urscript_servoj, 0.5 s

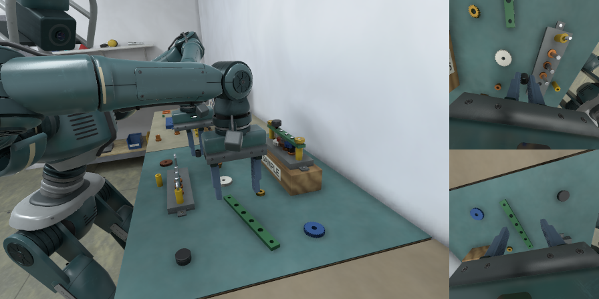R joints 111 32 -111 82 -71 83 -66, 528 -176 128, 0 0 -100, -93 -38 0, 66. L joints 118 21 -110 108 -68 75 12, 386 39 121, 0 1 -100, -93 -38 -1, 16. Torso joints 346. Base. Camera 595 -593 384, -19 91 -37, 98 17 -8
servoj([1.9451, 0.5606, -1.9418, 1.4396, -1.2314, 1.4535, -1.1601]) # right
rq_move(102) # right
servoj([2.0574, 0.3615, -1.9149, 1.8878, -1.1797, 1.3003, 0.2095]) # left
rq_move(218) # left
set_torso([0.346])
set_base([0.000, 0.000, 0.0000])

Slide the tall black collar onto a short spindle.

servoj([1.9449, 0.5603, -1.9437, 1.4428, -1.2355, 1.4490, -1.1568]) # right
servoj([2.0275, 0.1408, -1.8880, 1.8818, -1.1925, 1.2202, 0.4161]) # left
rq_move(255) # left
set_base([0.000, 0.000, 0.0003])
